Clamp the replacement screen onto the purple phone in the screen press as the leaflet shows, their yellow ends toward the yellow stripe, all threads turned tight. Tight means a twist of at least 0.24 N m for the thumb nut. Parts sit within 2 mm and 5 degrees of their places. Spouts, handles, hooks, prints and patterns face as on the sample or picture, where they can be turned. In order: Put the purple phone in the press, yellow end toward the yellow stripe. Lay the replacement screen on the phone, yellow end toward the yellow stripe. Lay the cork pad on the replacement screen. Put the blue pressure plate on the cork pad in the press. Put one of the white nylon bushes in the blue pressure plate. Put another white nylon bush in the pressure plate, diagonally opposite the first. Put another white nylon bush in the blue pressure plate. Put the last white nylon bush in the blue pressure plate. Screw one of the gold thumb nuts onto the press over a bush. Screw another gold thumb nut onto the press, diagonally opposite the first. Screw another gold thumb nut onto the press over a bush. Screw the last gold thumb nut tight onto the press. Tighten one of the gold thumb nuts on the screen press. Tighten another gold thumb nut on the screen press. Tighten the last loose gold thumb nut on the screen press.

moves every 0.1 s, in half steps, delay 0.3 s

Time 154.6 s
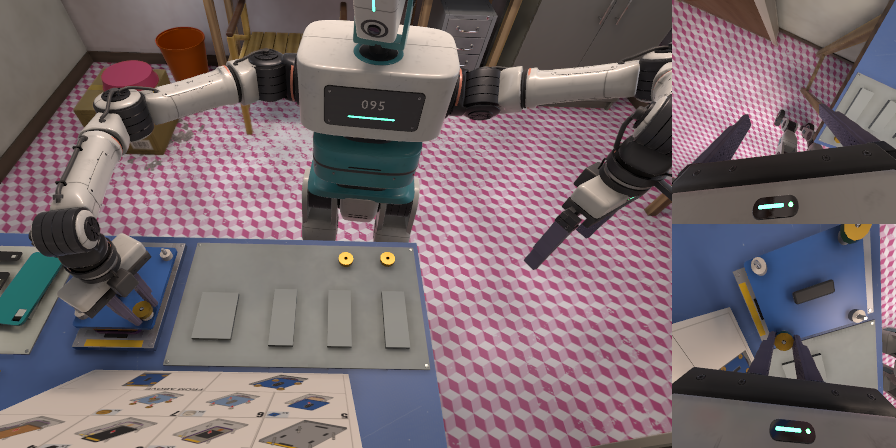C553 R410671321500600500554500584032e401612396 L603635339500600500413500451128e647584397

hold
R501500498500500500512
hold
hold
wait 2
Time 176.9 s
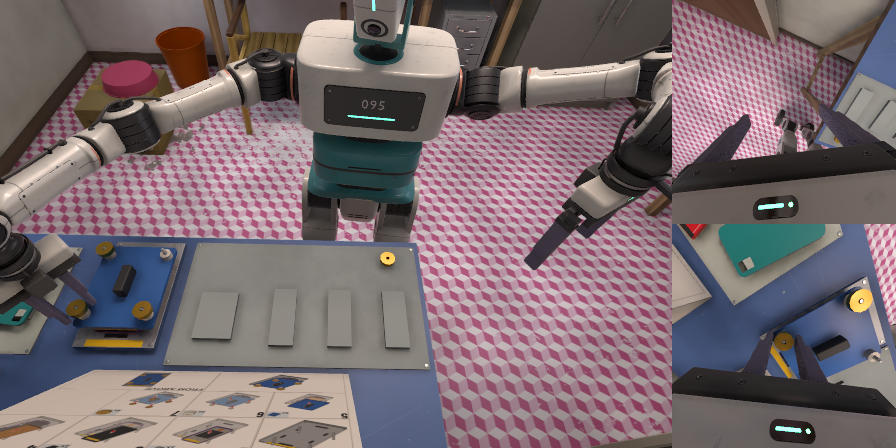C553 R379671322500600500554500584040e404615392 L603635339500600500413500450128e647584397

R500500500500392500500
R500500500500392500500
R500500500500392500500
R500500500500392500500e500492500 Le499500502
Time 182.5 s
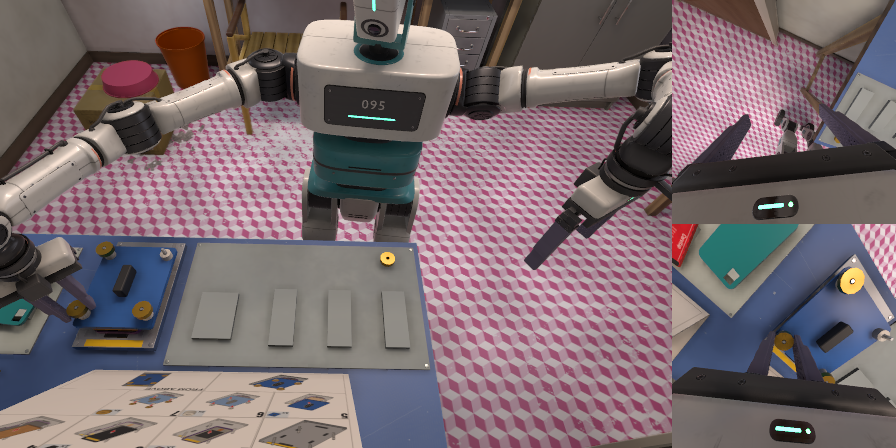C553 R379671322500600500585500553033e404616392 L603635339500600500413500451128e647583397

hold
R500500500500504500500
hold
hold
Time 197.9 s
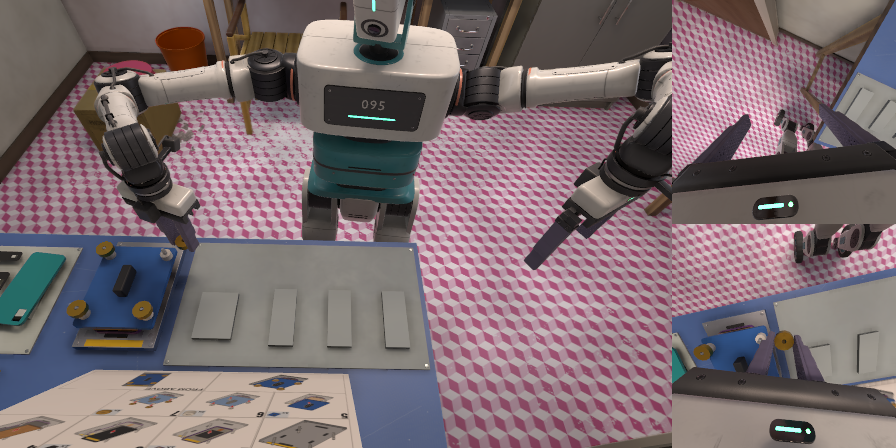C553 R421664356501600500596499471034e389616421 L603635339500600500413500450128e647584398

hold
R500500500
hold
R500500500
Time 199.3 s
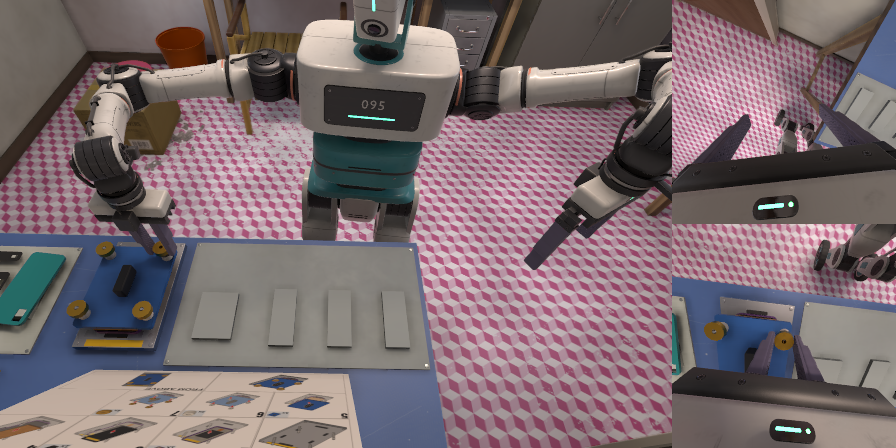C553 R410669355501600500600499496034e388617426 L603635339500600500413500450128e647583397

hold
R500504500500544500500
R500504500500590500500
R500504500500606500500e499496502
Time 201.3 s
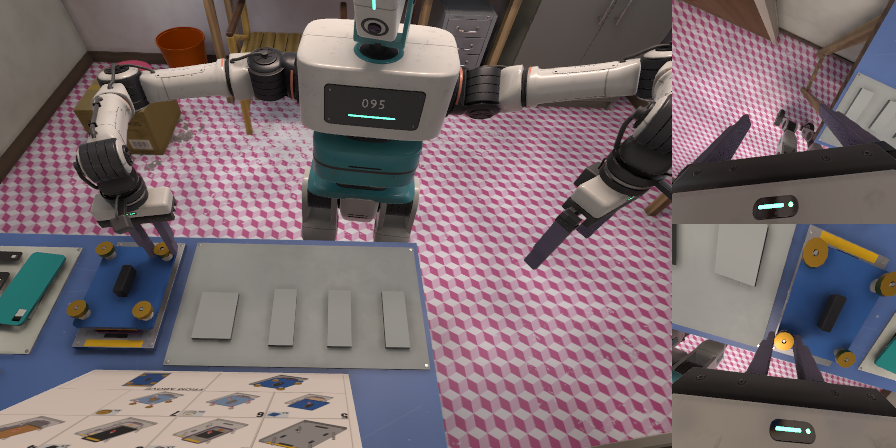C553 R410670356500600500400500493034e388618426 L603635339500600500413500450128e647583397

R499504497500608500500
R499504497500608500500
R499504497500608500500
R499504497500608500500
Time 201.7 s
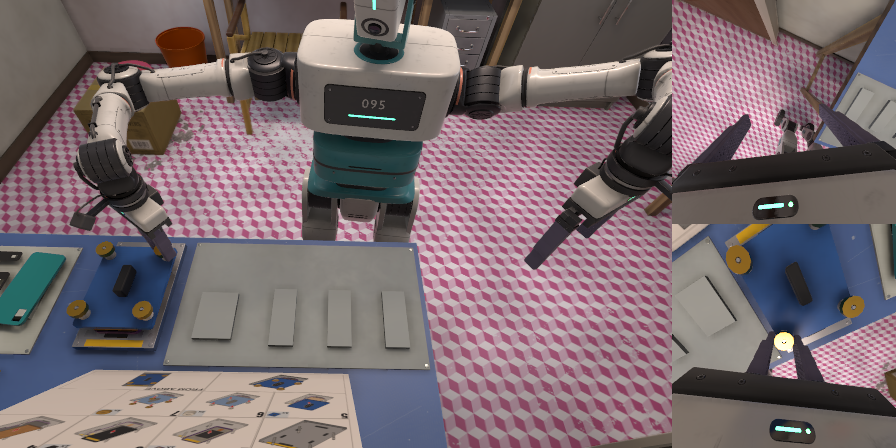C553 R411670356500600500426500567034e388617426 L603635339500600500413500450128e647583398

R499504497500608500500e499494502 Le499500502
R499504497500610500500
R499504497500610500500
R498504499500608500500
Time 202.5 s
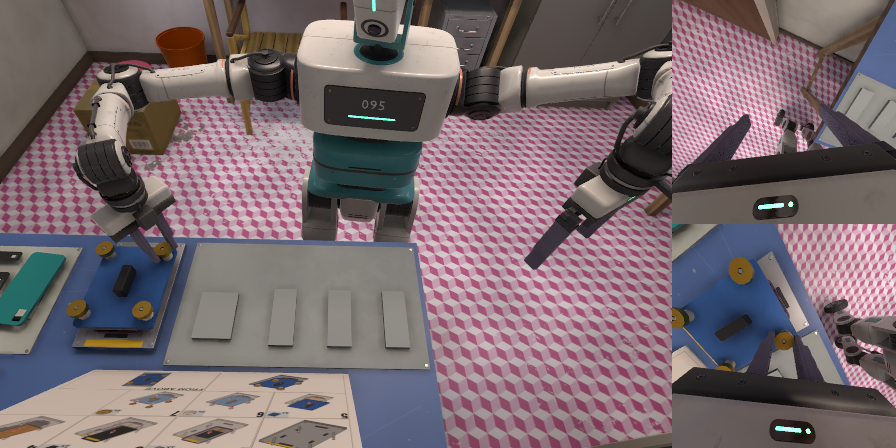C553 R411671356500600500569500572034e388617426 L603635339500600500413500450128e647583398

hold
R498504499500500500510
R498504499500500500506
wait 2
R500502500
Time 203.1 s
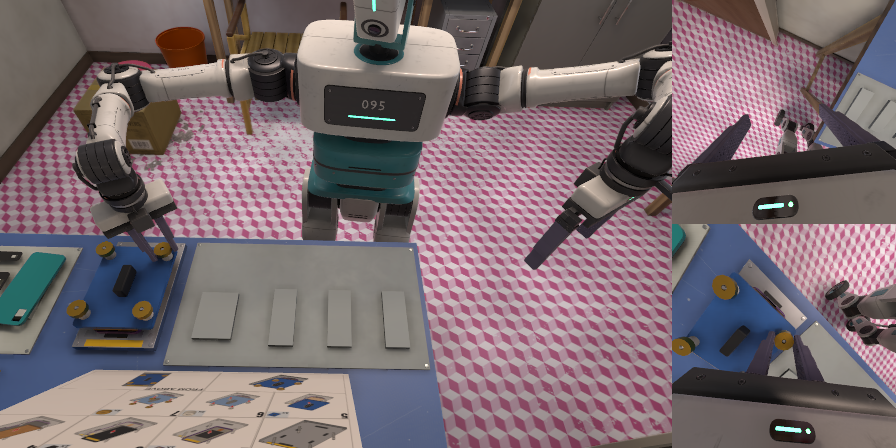C553 R411671356500600500582500558034e388617426 L603635339500600500413500450128e647583398

hold
R500498500500476500500
R500500500500432500500
R500500500500402500500
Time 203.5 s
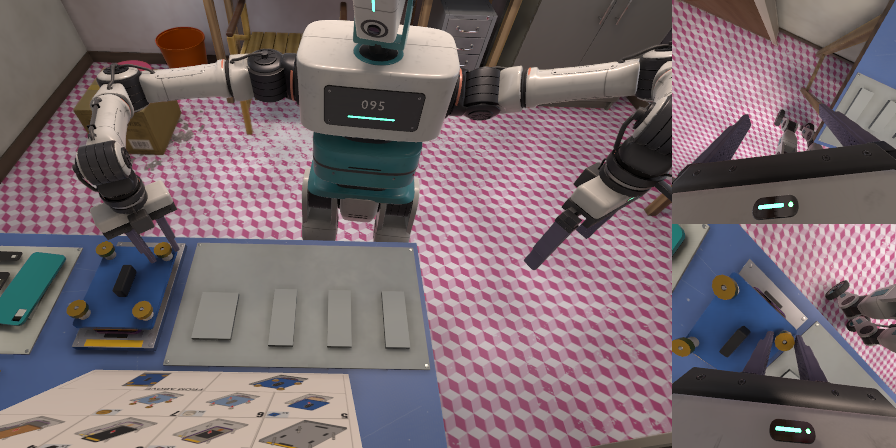C553 R410671356500600500582500557040e388617426 L603635339500600500413500450128e647583398

R500500500500394500500
R501498498500392500500
R500500500500392500500e497494501
R500500500500392500500
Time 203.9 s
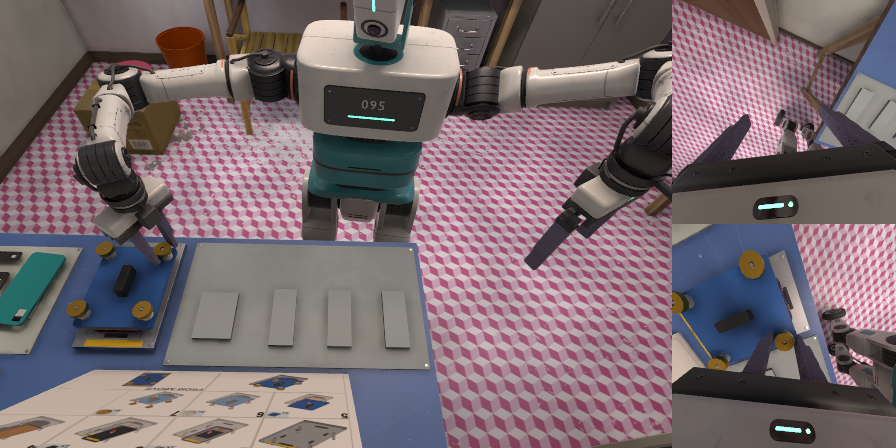C553 R410671356500600500542500591040e388618426 L603635339500600500413500450128e647583398

R500498500500390500500
R500500500500390500500
R500500500500392500500
R500500500500392500500
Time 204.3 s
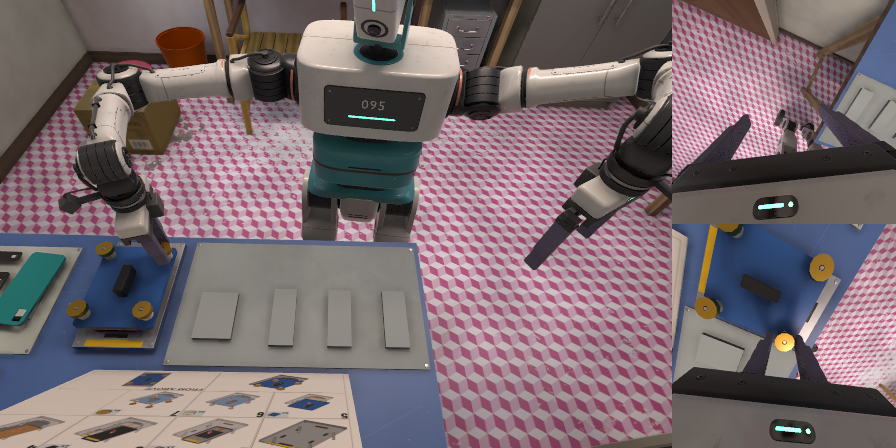C553 R410671355500600500463500593040e388617426 L603635339500600500413500450128e647583398

R500500500500392500500
R500500500500392500500
R500500500500392500500e498494499
R500500500500392500500
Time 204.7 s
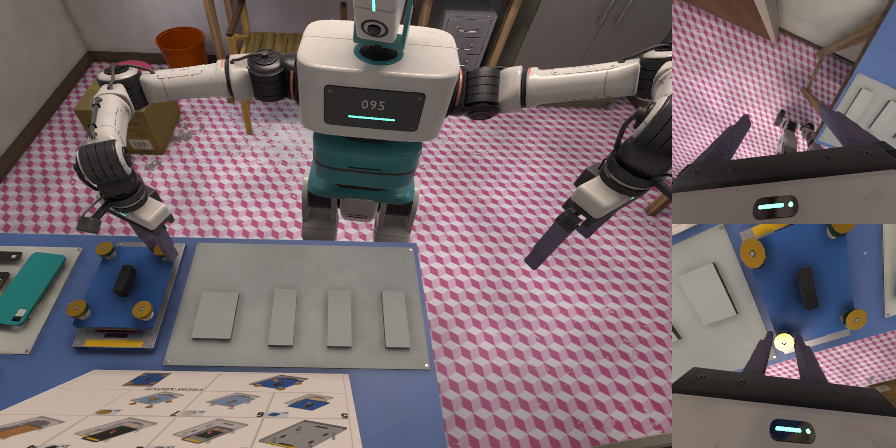C553 R410671356500600500407500536040e388617426 L603635339500600500413500450128e647583398

R500500500500392500500
R500500500500390500500
R500500500500390500500
R500500500500392500500
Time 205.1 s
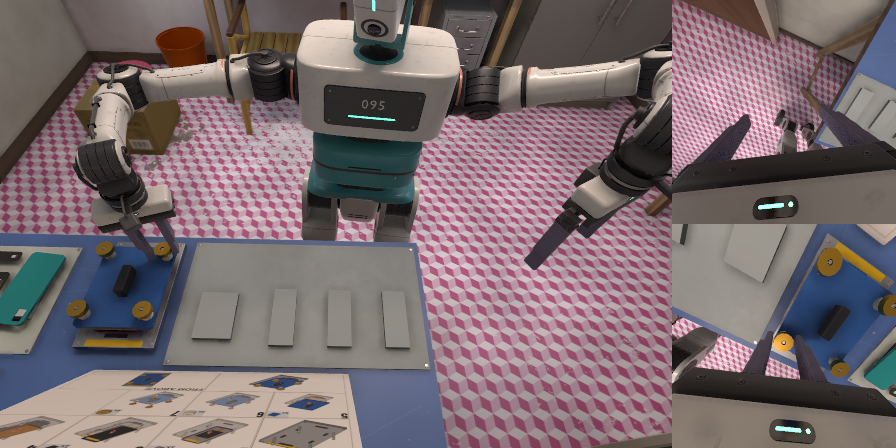C553 R411671355500600500410500457040e388617426 L603635339500600500413500450128e647583398

R500500500500392500500
R500500500500392500500
R500500500500392500500e499496502
R500500500500392500500 Le503506499
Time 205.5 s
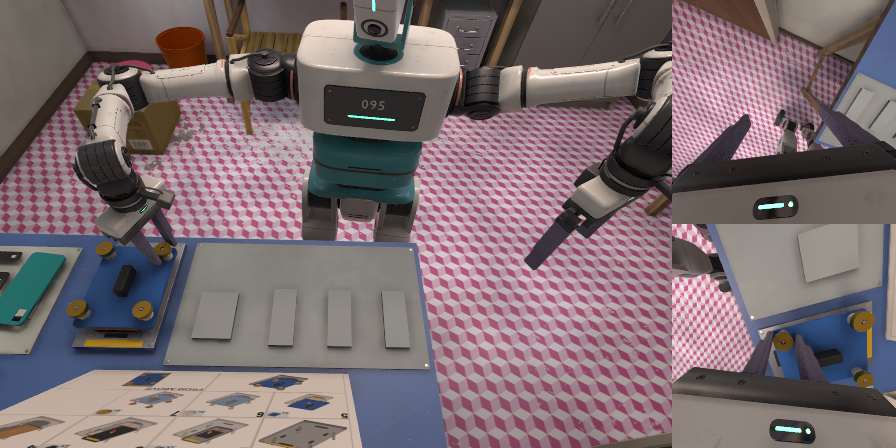C553 R411671355500600500469500405040e388618426 L603635339500600500413500450128e647583398

R500500500500392500500
R500500500500392500500
R500498500498392499500e498496503
R500500500498390499500
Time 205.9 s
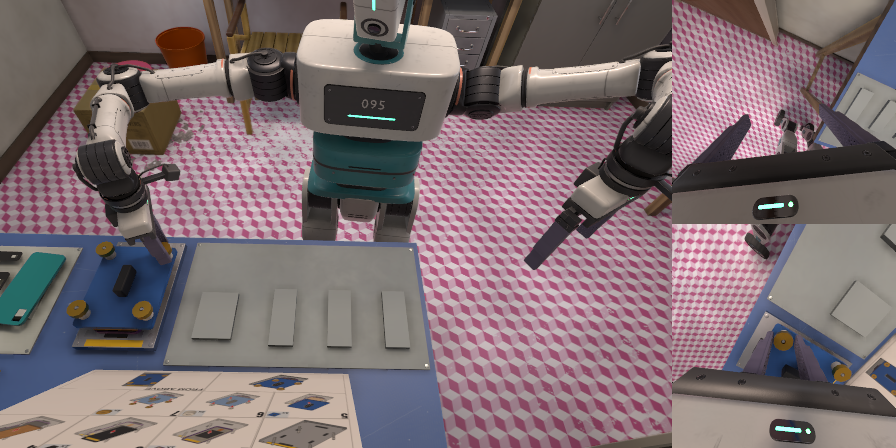C553 R411671356500600500548500412040e388617426 L603635339500600500413500451128e647583397

R500500500500390500500
R500500500500416500500
R500500500500460500500
hold
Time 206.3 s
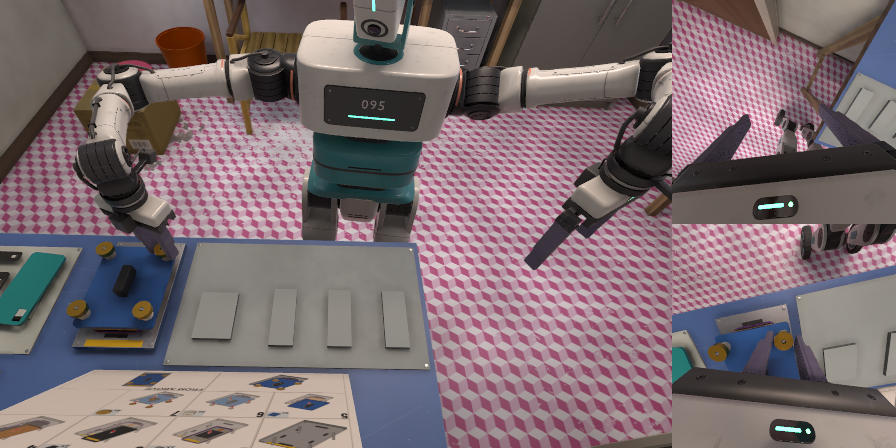C553 R411671356500600500597500475040e388617426 L603635339500600500413500450128e647584397

R500500500
R500500500500500500489
hold
hold
hold
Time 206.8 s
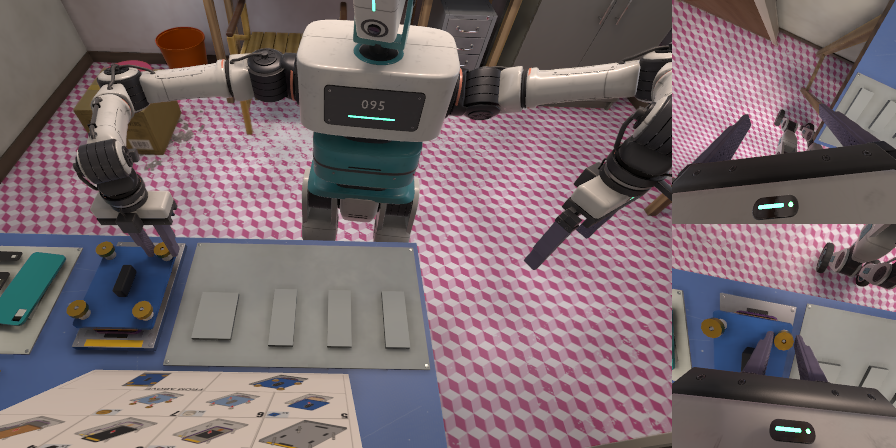C553 R411671356500600500600500503040e388618426 L603635339500600500413500450128e647584397

hold
hold
R500500500500524500493
R500500500500568500504
R500500500500598500500e497494501
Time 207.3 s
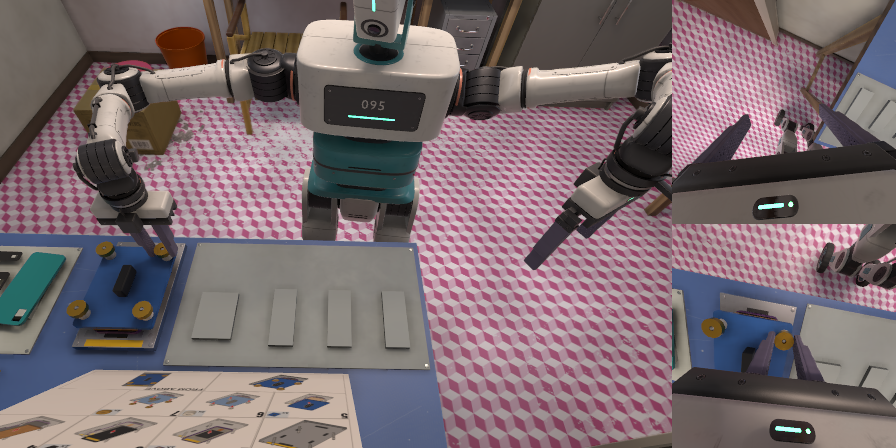C553 R410671356500600500600500503033e388618426 L603635339500600500413500450128e647584397

R500500500500608500500
R500500500500608500500
R501500498500608500500
R501500498500608500500
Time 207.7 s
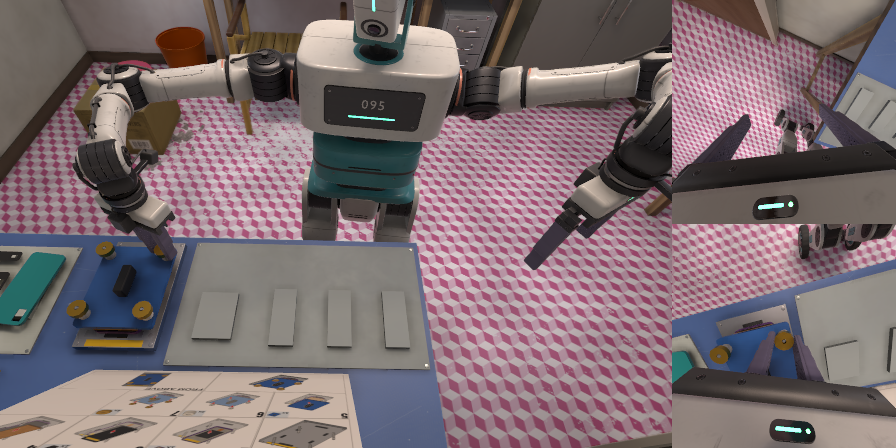C553 R410671356500600500588500452033e388617426 L603635339500600500413500450128e647584397

R501500498500608500500
R501500498500610500500
R501500498500610500500
R501500498500608500500e497494501
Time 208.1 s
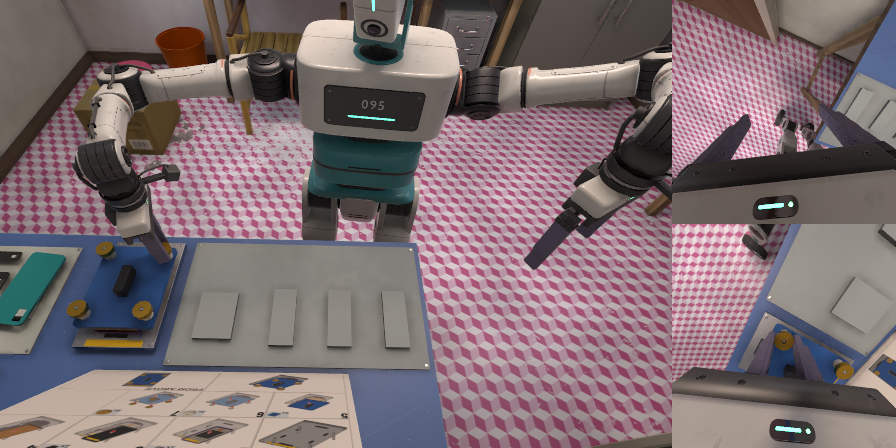C553 R410671356500600500525500403033e388617426 L603634339500600500413500451128e647584397

R501500498500608500500
R502500497500608500500
R502500497500608500500
R502500497500608500500
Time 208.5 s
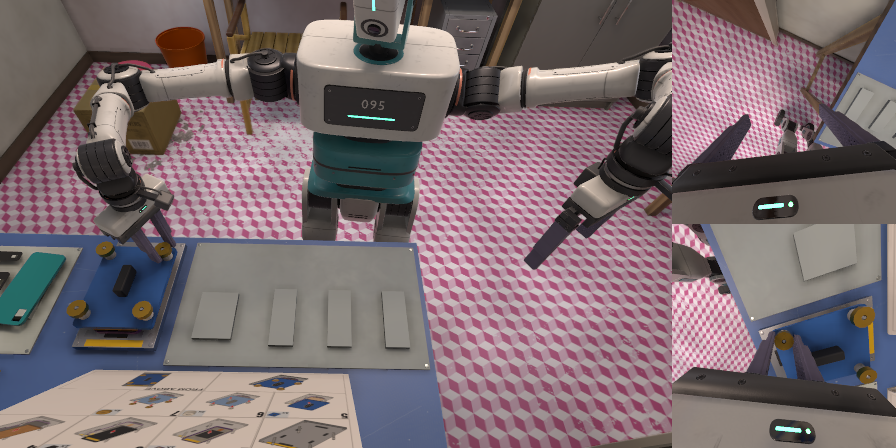C553 R410671356500600500447500415033e388617426 L603634339500600500413500450128e647584397

R502500497500610500500
R500500496500610500500
R500500496500608500500
R500500496500608500500e499496497
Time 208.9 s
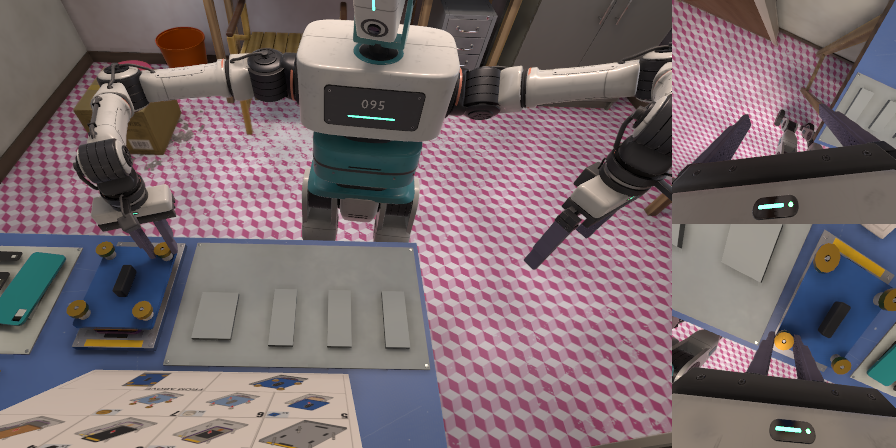C553 R410671356500600500402500480033e388617426 L603634339500600500413500451128e647584397

R499500497500608500500
R499500497500608500500
R499500497500610500500
R499500497500610500500
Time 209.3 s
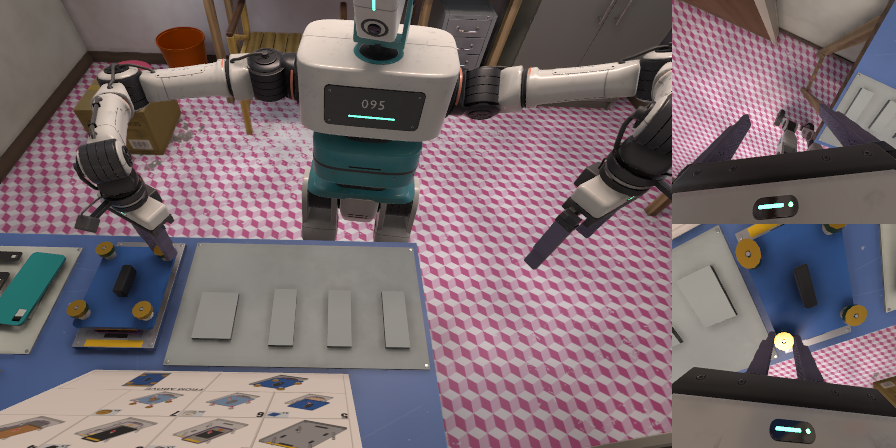C553 R411671356500600500418500558033e388617426 L603634339500600500413500451128e647584397

R499500497500608500500
R499500497500608500500
R499500497500610500500e498496499
R498500499500610500500
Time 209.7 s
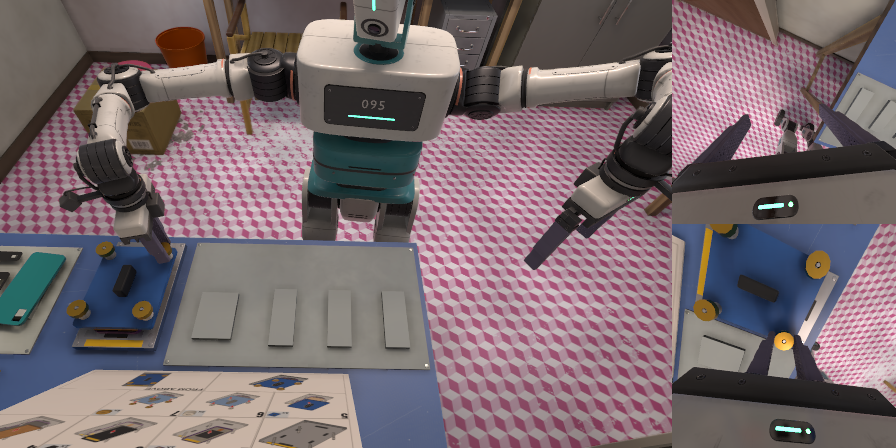C553 R411671356500600500476500597033e388617426 L603635339500600500413500450128e647584397

R498500499500608500500
R498500499500584500500
R498500499500542500500
hold
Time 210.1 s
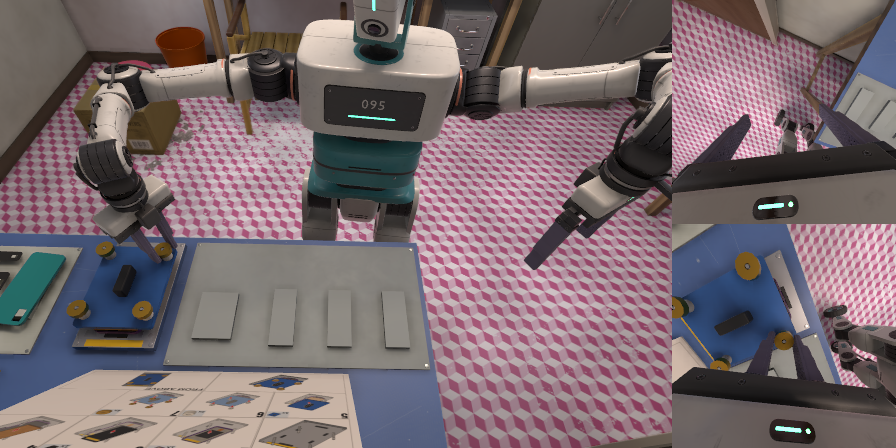C553 R411671356500600500563500578033e388617426 L603635339500600500413500450128e647584397

hold
R500500500500500500510
R500500500500500500506
hold
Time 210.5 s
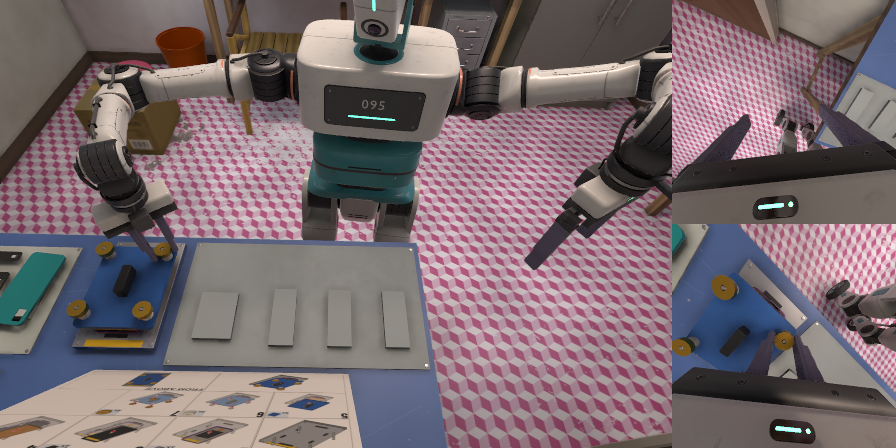C553 R411671356500600500582500557033e388617426 L603635339500600500413500450128e647584397

hold
R500500500500492500500
R500500500500454500500
R500500500500414500500
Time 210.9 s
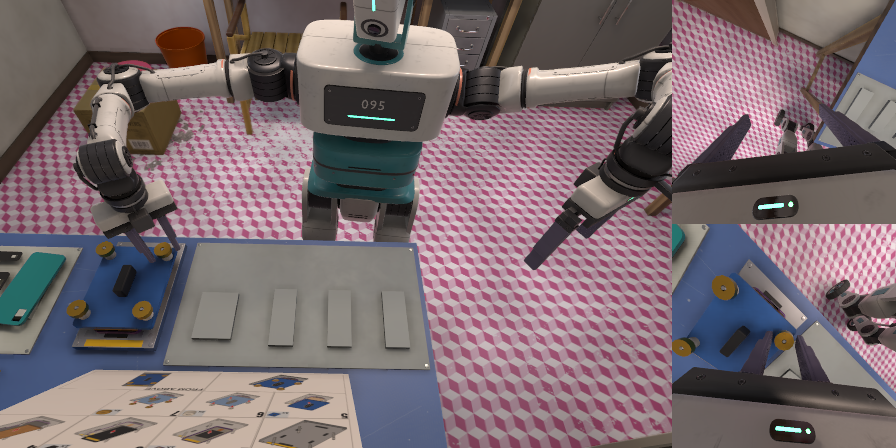C553 R411671356500600500582500557040e388617426 L603635339500600500413500450128e647584397

R500500500500394500500
R500500500502392501500e498496499
R500500500502392501500
R500500500500392500500
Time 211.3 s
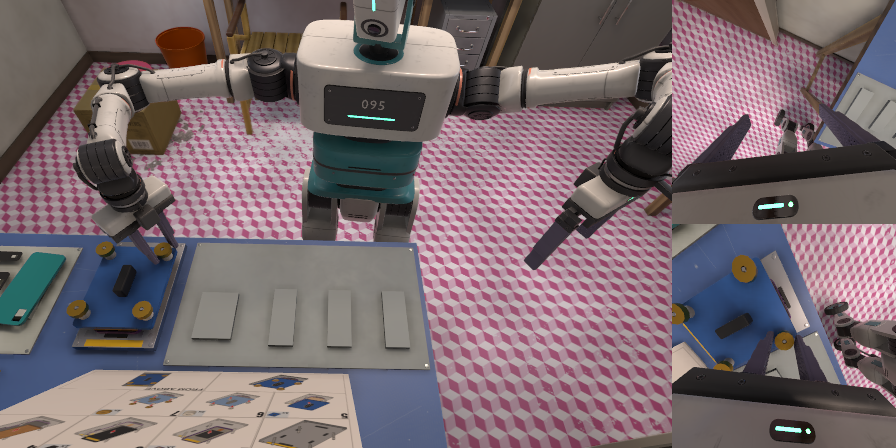C553 R410671356500600500551500586039e388618426 L603635339500600500413500450128e647584397

R500502500500392500500
R500500500500390500500
R500500500500390500500
R500500500500392500500
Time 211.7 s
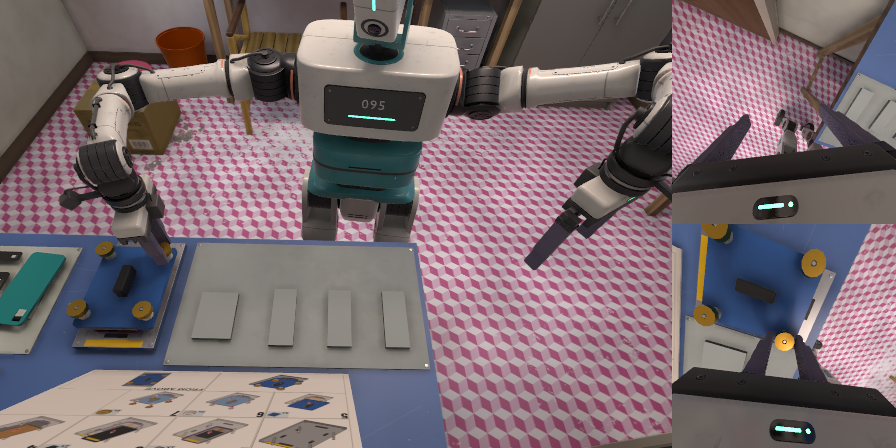C553 R410671356500600500472500596039e388617426 L603635339500600500413500450128e647584397

R500500500500392500500e499496497
R500500500500392500500
R500500500500392500500
R500500500500392500500
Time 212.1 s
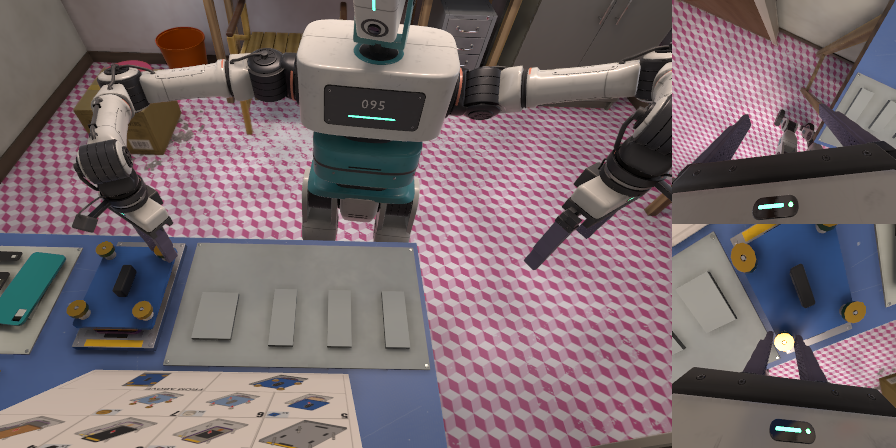C553 R410671356500600500411500546039e388618426 L603635339500600500413500450128e647584397

R500500500500392500500
R500500500500392500500
R500500500500390500500e499496497
R500500500500390500500
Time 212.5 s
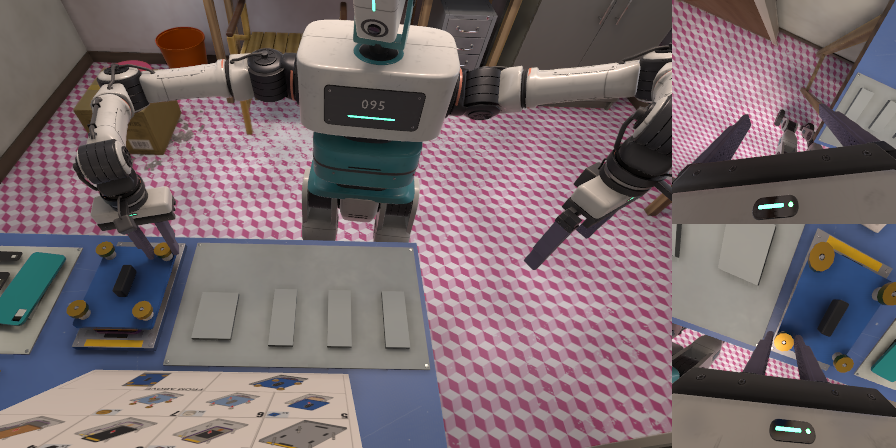C553 R411671355500600500403500476039e388618426 L603635339500600500413500450128e647584397

R500500500500392500500
R500500500499392502500
R498500499499392502500
R500500500500392500500
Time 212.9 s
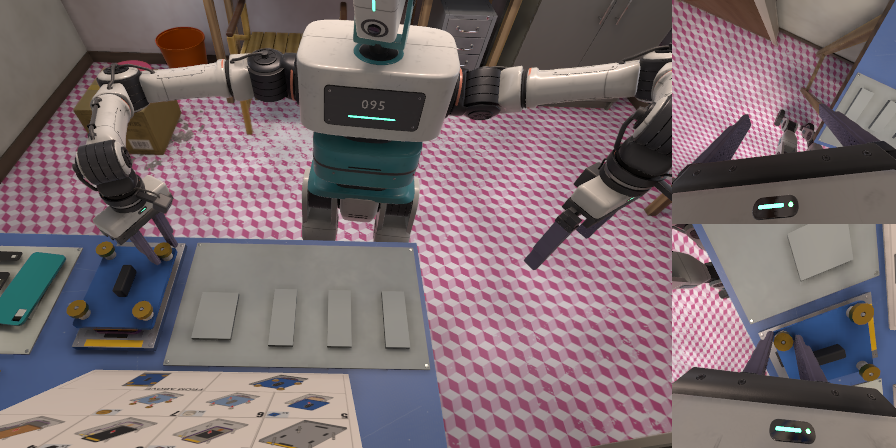C553 R411671356500600500460500408039e388617426 L603635339500600500413500450128e647584397

R500500500501392498500e499496502
R500500500500392500500
R500500500500392500500
R500502500500390500500
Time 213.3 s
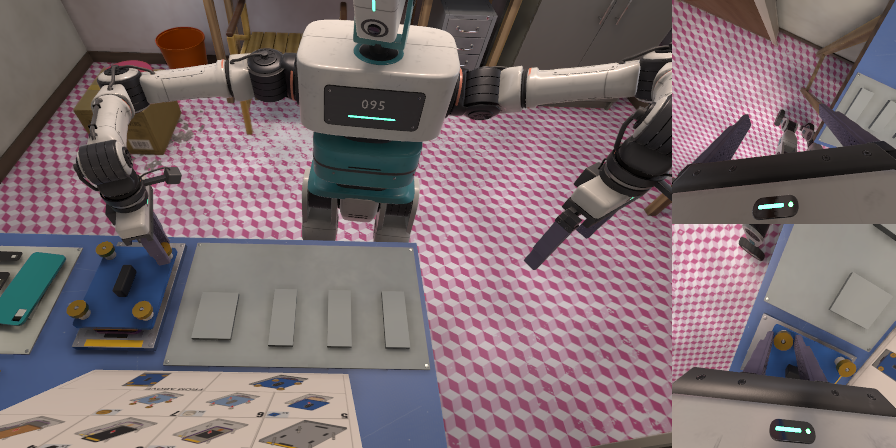C553 R411671356500600500539500408039e388618426 L603635339500600500413500451128e647584397

R500500500500390500500
R500500500500400500500
R500500500500438500500
R500500500500478500500
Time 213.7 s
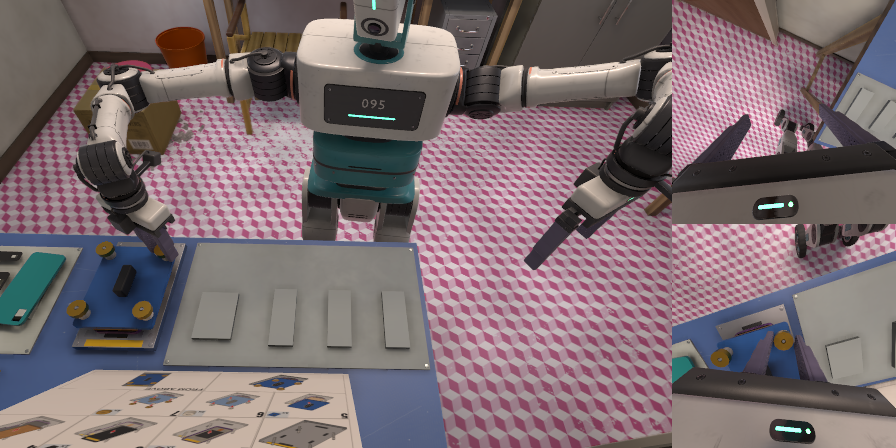C553 R410671355500600500594500465039e388618426 L603635339500600500413500451128e648583397

hold
R500500500500500500489
hold
hold
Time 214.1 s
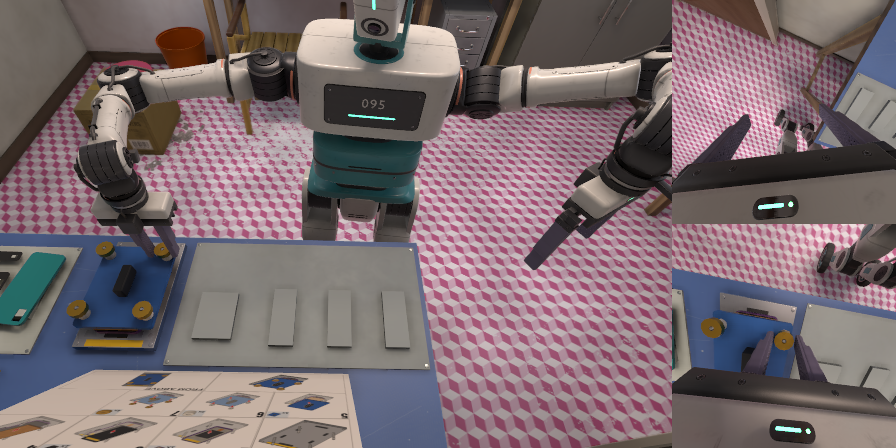C553 R410671355500600500600500503039e388618425 L603635339500600500413500450128e648583397

hold
R500500500500508500500
R500500500500546500500
R500500500500586500496e499494502 Le499500502
R500500500500604500500
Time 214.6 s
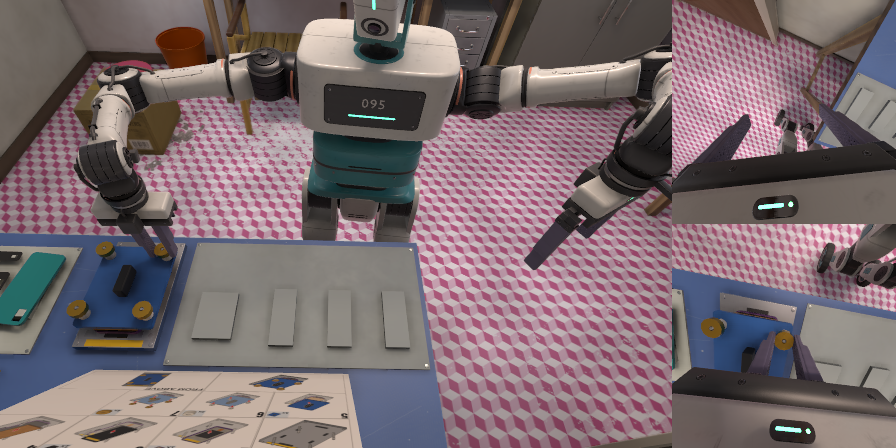C553 R410671355500600500600500502032e388618425 L603635339500600500413500450128e648583397

R500500500500608500500
R502500501500608500500
R502500501500608500500
R503500499500608500500
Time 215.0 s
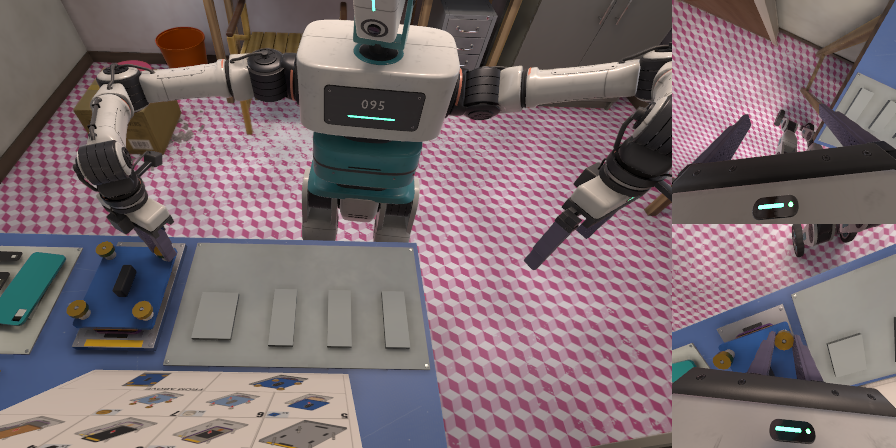C553 R410671355500600500582500443032e388617426 L603635339500600500413500450128e647584397

R503500499500608500500
R503500499500608500500
R503500499499610502500e499494502
R504500497499610502500
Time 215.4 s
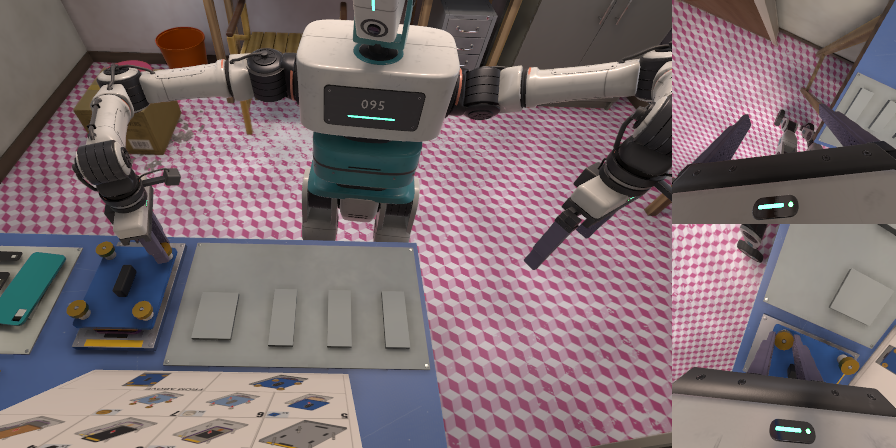C553 R410671356500600500515500401032e388618426 L603634339500600500413500451128e647583397

R502500497500608500500
R502500497500608500500
R502500497499608502500
R502500497499608502500
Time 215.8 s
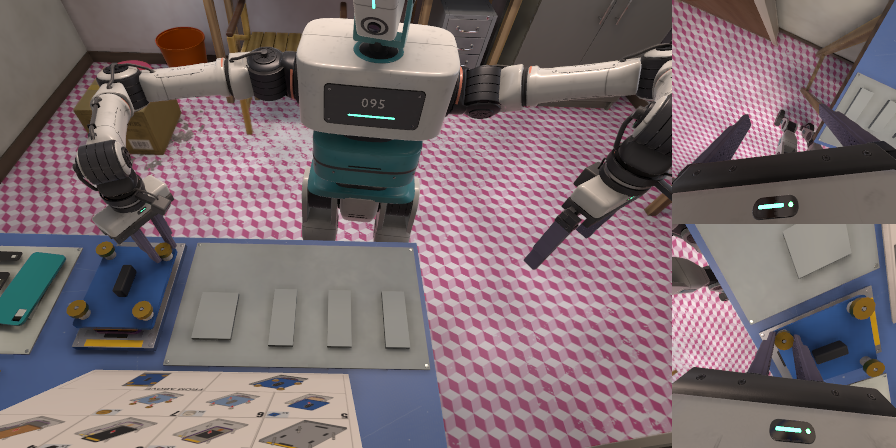C553 R410671356500600501438500421032e388617426 L603634339500600500413500451128e647583397

R500500496499608502500
R500500496499608502500
R500500496499610502500e498494499
R500500496499610502500
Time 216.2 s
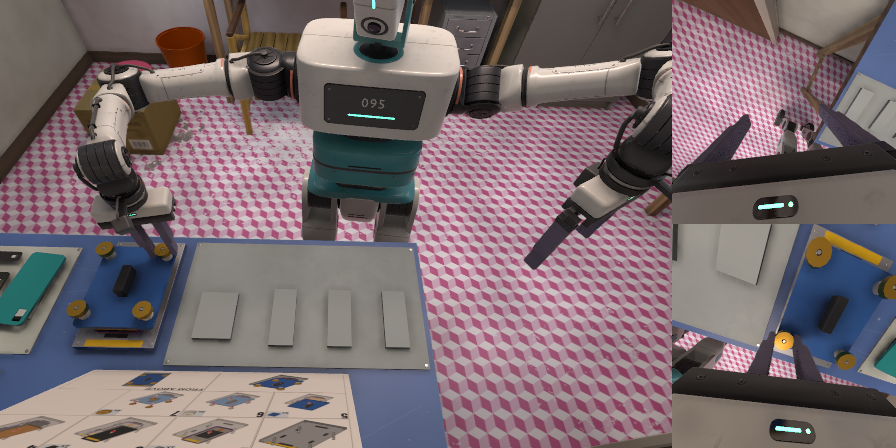C553 R410671356501600500400501490032e388618426 L603634339500600500413500451128e648583397

R498500495501608503500
R497500496501608503500
R497500496501608503500
R497500496500608500500
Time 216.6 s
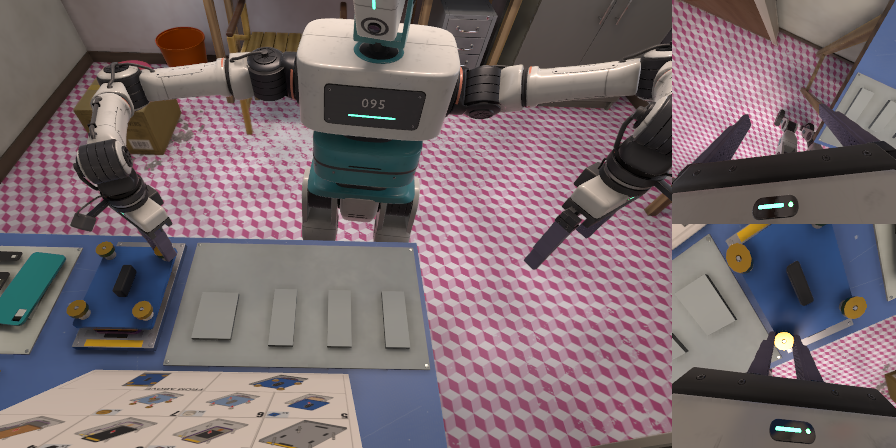C553 R411671356501600500425501566032e388617426 L603635339500600500413500450128e648583397

R497500496500610500500
R497500496500610500500
R497500498500608500500e498494499
R498500499502608501500
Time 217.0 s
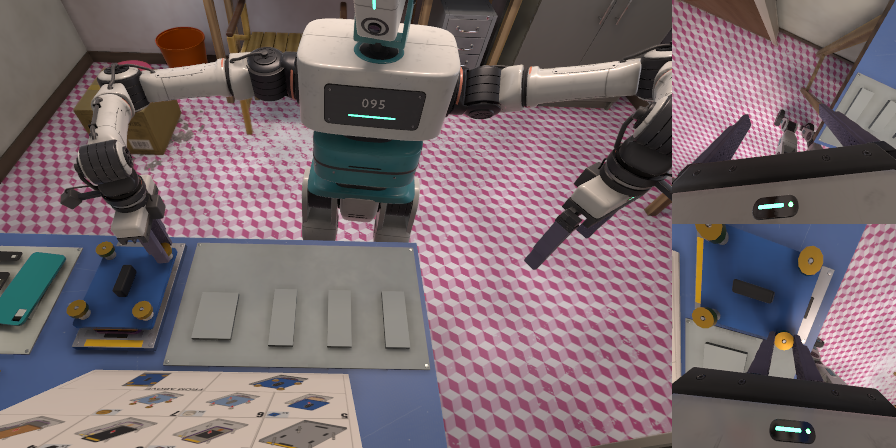C553 R411671356500600500496500600032e388617426 L603635339500600500413500450128e647583397

R498500499502602501500
R498500499500564500500
R498500499500524500500
hold
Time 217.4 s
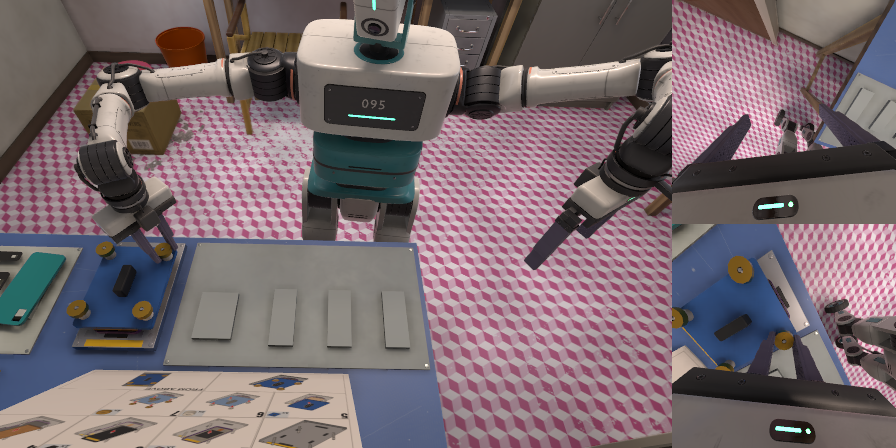C553 R411671356500600500569500572032e388617426 L603635339500600500413500450128e647583397

hold
R498500499500500500510
R498500499500500500508
hold
hold
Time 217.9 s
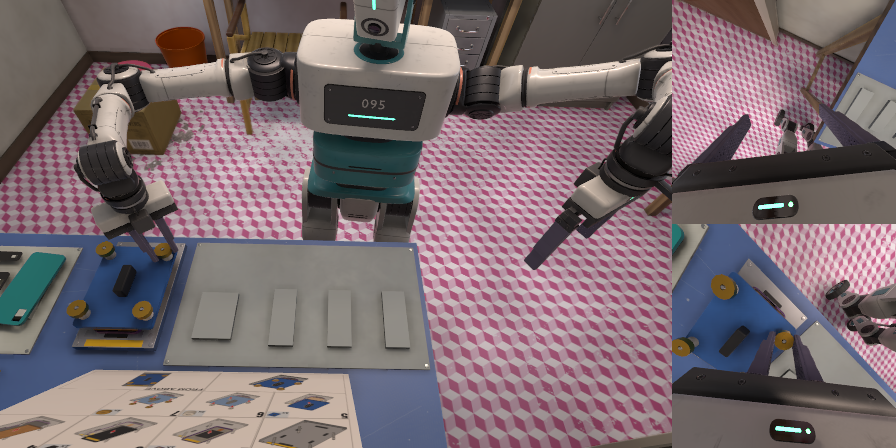C553 R411671355500600500582500557032e388617426 L603635339500600500413500450128e647583397

R500500500500492500500
R502500501500454500500
R502500501500416500500
R500500500500398500500
